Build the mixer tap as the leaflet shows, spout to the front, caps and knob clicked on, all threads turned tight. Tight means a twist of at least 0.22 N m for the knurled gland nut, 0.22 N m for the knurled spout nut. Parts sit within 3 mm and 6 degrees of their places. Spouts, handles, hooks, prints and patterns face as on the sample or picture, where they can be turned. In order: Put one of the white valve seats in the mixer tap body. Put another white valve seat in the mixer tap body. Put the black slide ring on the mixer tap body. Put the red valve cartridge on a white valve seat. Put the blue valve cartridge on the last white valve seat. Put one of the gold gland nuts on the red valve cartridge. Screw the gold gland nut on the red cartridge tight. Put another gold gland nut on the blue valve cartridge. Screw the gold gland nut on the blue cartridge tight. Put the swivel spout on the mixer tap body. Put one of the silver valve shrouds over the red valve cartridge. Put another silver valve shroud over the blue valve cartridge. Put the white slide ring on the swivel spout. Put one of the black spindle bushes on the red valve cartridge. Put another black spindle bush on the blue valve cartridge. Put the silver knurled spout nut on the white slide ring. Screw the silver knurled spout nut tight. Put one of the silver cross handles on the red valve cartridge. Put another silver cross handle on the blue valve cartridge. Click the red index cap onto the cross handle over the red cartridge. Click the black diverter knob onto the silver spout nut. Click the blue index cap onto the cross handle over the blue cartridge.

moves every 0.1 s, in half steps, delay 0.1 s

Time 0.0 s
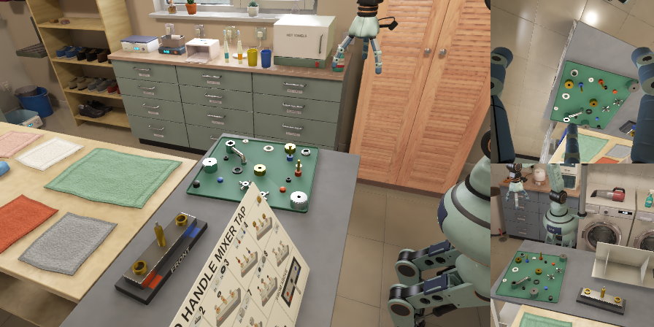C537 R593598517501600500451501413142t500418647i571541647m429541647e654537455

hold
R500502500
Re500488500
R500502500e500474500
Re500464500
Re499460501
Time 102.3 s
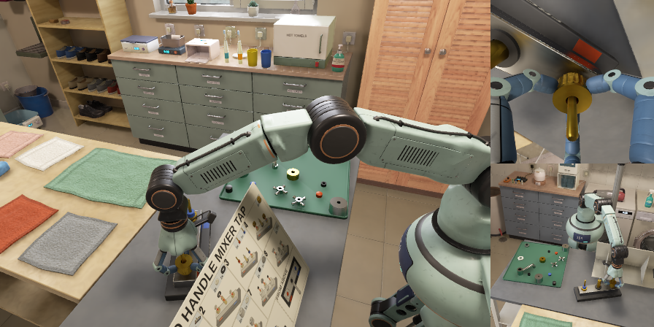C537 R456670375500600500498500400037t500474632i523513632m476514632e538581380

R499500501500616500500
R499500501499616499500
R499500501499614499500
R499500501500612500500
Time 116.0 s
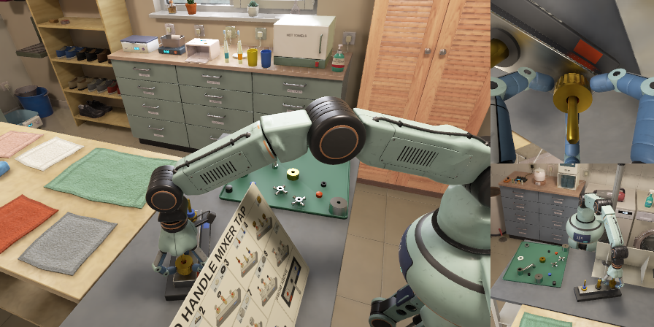C537 R456671375500600500531500405046t500469632i526516632m473515633e538582380

R500500500499438501500
R500500500500478500500
hold
hold
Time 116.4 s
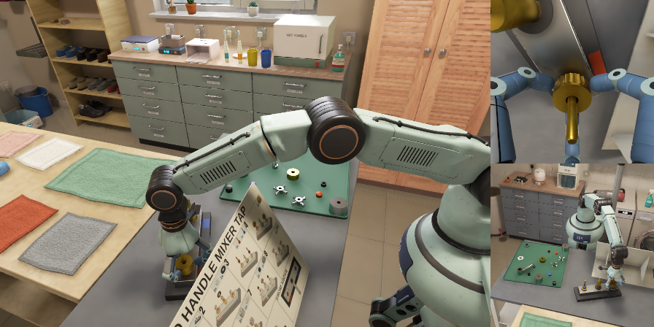C537 R456671375500600500564500423046t500469632i526516632m473515633e538582380

R500500500500504500500t500504500i496498500m504498500
hold
R500500500500506500500i496497500m504498500
R500500500500512500500t500501500i500499500m501500499
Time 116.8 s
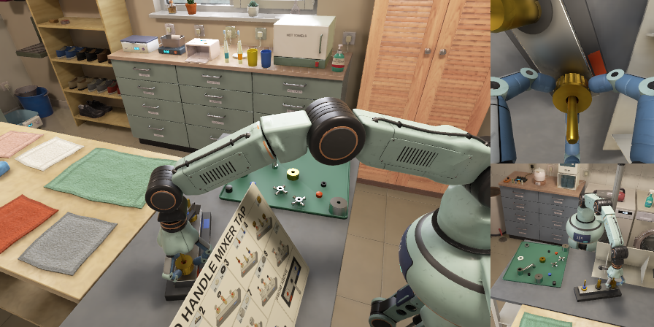C537 R456671375500600500563500423041t500471632i524514632m475515633e538582380

R500500500500526500500t500507497i492495496m509495495
R500500500500540500500t500513494i484492490m516490490
R500500500500556500500t500516491i479489485m521486485
R500500500500568500500t500516491i478490485m520484485
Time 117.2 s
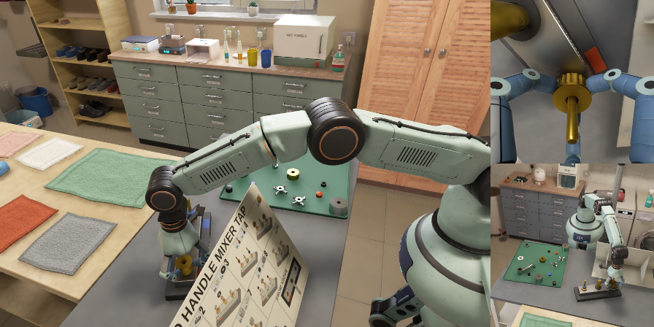C537 R456671375500600500542500409038t500474632i524512632m478516632e538582380

R500500500500572500500
R501500501500570500500i477492486m518484486
R501500501500544500500m517483486
hold
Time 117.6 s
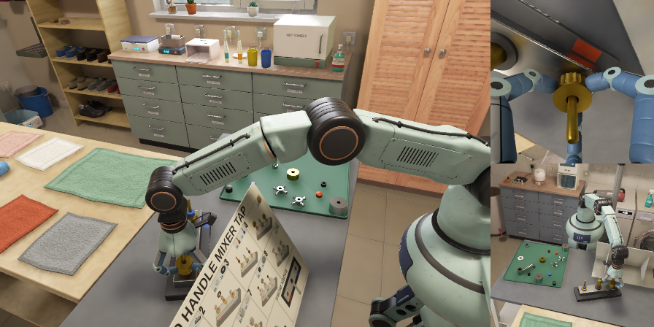C537 R456671375500600501495501400038t500474632i525510632m479518632e538582380

Ri475495486m516480486
hold
R500500500499504501500t500512493i482493490m515487490
Rt500504498i493498497m505494497
